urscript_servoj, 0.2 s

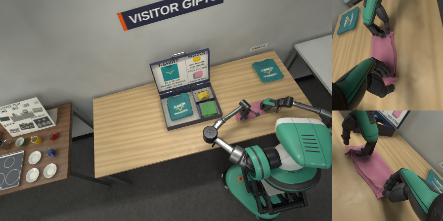R joints 58 58 -53 124 58 -64 32, 483 -114 820, -6 12 -99, 87 49 0, 4, tips 16 37 125, 20 56 125, 4 56 125, -13 57 121, -28 59 109. L joints 99 42 -90 111 83 -74 13, 459 68 834, -20 31 -93, -52 77 37, 33, tips 15 -23 124, 21 -70 125, 4 -71 125, -13 -69 121, -28 -72 109. Torso joints 166. Base. Camera -97 583 2270, 48 4 -87, -21 -96 -16
servoj([1.0203, 1.0189, -0.9256, 2.1652, 1.0201, -1.1083, 0.5551]) # right
rq_move(244) # right
set_thumb([0.016, 0.037, 0.125]) # right
set_index([0.020, 0.056, 0.125]) # right
set_middle([0.004, 0.056, 0.125]) # right
set_ring([-0.013, 0.057, 0.121]) # right
set_little([-0.028, 0.059, 0.109]) # right
servoj([1.7350, 0.7248, -1.5648, 1.9300, 1.4506, -1.2924, 0.2296]) # left
rq_move(167) # left
set_thumb([0.015, -0.023, 0.124]) # left
set_index([0.021, -0.070, 0.125]) # left
set_middle([0.004, -0.071, 0.125]) # left
set_ring([-0.013, -0.069, 0.121]) # left
set_little([-0.028, -0.072, 0.109]) # left
set_torso([0.166])
set_base([0.000, 0.000, 0.0000])

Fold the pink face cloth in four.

servoj([1.0161, 1.0199, -0.9288, 2.1593, 1.0181, -1.1063, 0.5537]) # right
rq_move(242) # right
set_thumb([0.016, 0.037, 0.124]) # right
set_index([0.021, 0.056, 0.125]) # right
set_middle([0.004, 0.059, 0.127]) # right
set_ring([-0.013, 0.058, 0.122]) # right
servoj([1.7370, 0.7334, -1.5623, 1.9387, 1.4543, -1.2964, 0.2291]) # left
rq_move(174) # left
set_thumb([0.015, -0.024, 0.124]) # left
set_base([0.000, 0.000, -0.0003])
